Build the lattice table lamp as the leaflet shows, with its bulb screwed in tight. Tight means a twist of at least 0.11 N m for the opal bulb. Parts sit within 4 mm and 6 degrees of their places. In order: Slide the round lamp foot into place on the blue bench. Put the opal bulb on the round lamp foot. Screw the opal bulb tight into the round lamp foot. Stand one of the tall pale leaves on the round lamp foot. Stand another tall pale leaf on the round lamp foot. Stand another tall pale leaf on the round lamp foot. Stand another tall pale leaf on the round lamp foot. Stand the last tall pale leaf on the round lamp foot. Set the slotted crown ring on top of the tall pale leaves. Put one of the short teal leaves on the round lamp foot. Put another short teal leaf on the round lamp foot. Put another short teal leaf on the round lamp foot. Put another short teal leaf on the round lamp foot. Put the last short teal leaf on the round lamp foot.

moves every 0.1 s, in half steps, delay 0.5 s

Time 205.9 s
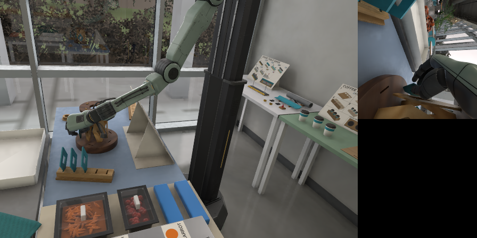C526 R394657512477572566405498469009t519542649i531570650m507570650r487549575e496574533

R548466441445516493500
R554456434442512492500
R555448432442510492500
R556442436446506491500
R549444445455502492500
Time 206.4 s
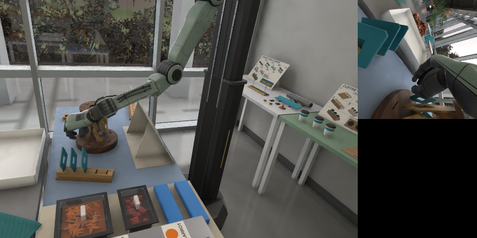C526 R400653496481587546403489480009t519542649i531570650m508570649r487549579e501577533

R537456461467500494500
R521472475479500497500
R507488489490500499500
R500498498
hold
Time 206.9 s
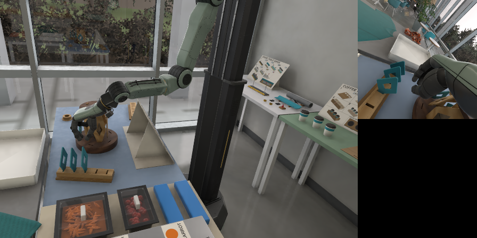C526 R417639474491599492401490497009t519542649i531570650m508570649r487549579e515583544

hold
hold
R490510503493500491500t500498500i500502500m500502500
R480520505486500484500t500495500i500505500m500505500
R483528496486500486500
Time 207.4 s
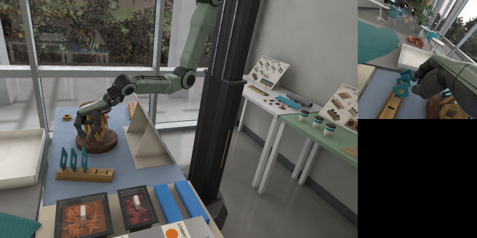C526 R421633469492597479400491498009t519542649i531570650m508570649r487549579e517584546

R494534485493500493500
R501540478
R502540473
R501536476
R502530482
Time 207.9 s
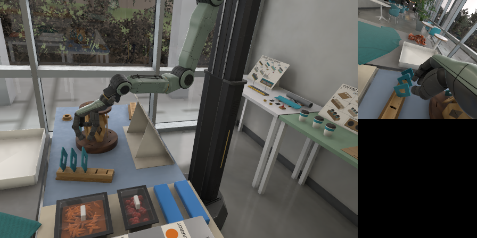C526 R418637469500596471400500499016t519538649i531574650m508574649r487549579e514584545

R501516490
hold
hold
hold
Rt501502500i500499500m500499500
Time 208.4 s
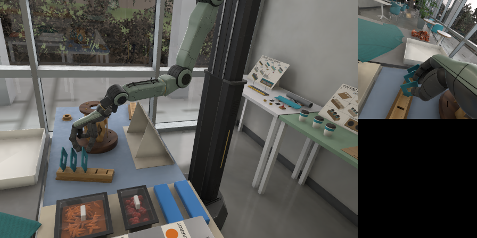C526 R418648462501596471400501499018t519537649i531575650m508575649r487549579e511582541

Rt501505500i500496500m500496500
hold
Rt500504500i500496500m500496500
Rt500504500i500496500m500496500
Rt500504500i500496500m500496500
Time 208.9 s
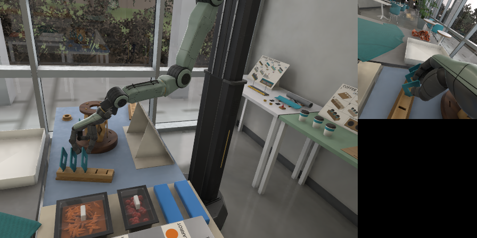C526 R418648462501596471400501499018t519538649i531575650m508575649r487549579e511582541

Rt500504500i500496500m500496500
Rt500504500i500495500m500496500
Rt499500500i500495500m500495500
Rt500503499i500499499m500499499
Rt501511496i499497498m499497498r500500498
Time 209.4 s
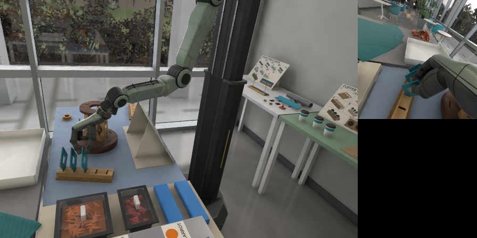C526 R418648462501596471400501499005t520544649i531569650m508568650r487549579e511582541

Rt502519493i498495497m499495496r500500496
R500496500t502519493i498492497m499492496
R498482500r500500496
R498466500r500500497
R498462500r500500497
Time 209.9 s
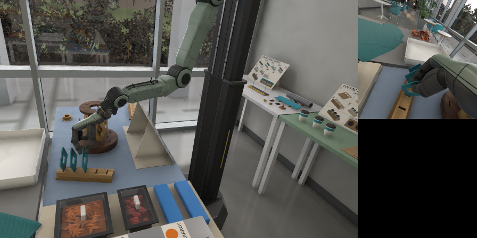C526 R418648462501596471400501499001t520546649i531566650m508566649r487549579e511582541

R498466500r500501497
R498480500
Rr500501497
hold
Rr500501497
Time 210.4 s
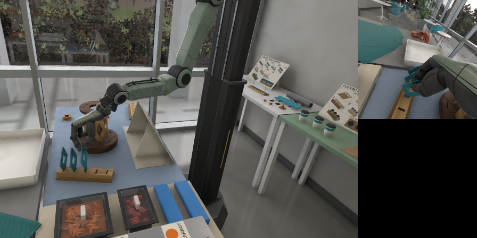C526 R418643462501596470400501499000t520548648i531566650m508566649r487549574e511582541

R500496502
R502476512501500504500
R500452528501500510500
R498428547502502514500
R494416559504506516500
R485414569506512515500
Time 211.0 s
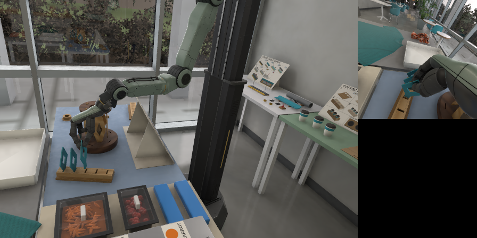C526 R418640462501596471400501499000t520548648i531566650m508566649r487550569e511582541

R476422574506518511500
R460434578503524510500
R446446580503530508500
R434458580503534504500
R424470579502536502500
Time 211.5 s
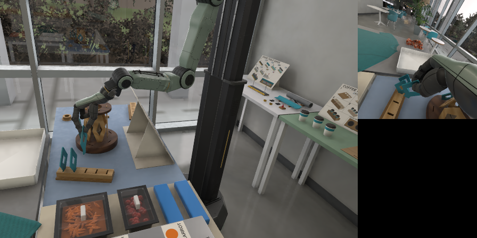C526 R416622474489596473401489502000t520548648i531566650m508566649r487551568e518585549

R420484580502538502500
R420492582502540500500
R430500590500538500500
R441508597500536500500
R454516603500536498500
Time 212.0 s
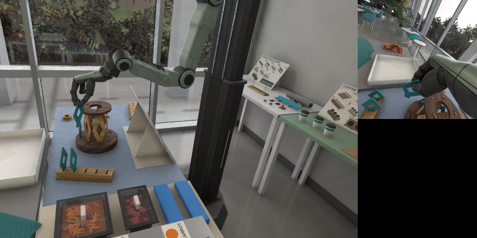C526 R402607496476595480406482528000t520548648i531566650m508566649r487551568e512584549

R464520608500534498500
R477528610500532498500
R485532609500530498500
R494536608500528498500
R505538608500528498500
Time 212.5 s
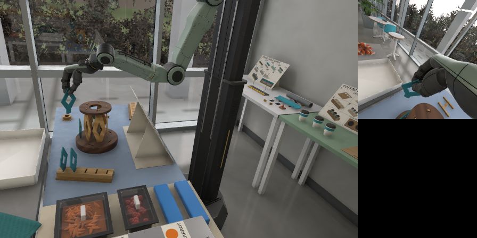C526 R383606521472595489421483559000t520548648i531566650m508566649r487551568e501580548

R514542605500528498500
R520546602499526496500
R528548601499524496500
R536548598497524496500
R543548595497524496500
